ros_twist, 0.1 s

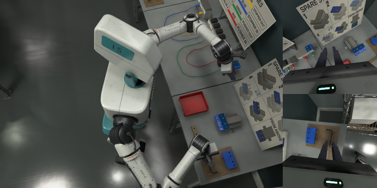R 482 -233 69, 33 -10 -94, -88 -40 -27, 18. L 551 200 242, 47 0 -88, 0 -100 0, 24. Base. Camera 205 -489 1432, -9 39 -92, 99 17 -3

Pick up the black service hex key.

right_twist: {linear: {x: 0.011, y: -0.001, z: -0.004}, angular: {x: 0.00, y: 0.00, z: 0.00}}
right_gripper: {position: 0.018}
left_twist: {linear: {x: 0.000, y: 0.000, z: 0.000}, angular: {x: 0.00, y: 0.00, z: 0.00}}
left_gripper: {position: 0.024}
cmd_vel: {linear: {x: 0.000, y: 0.000}, angular: {z: 0.00}}
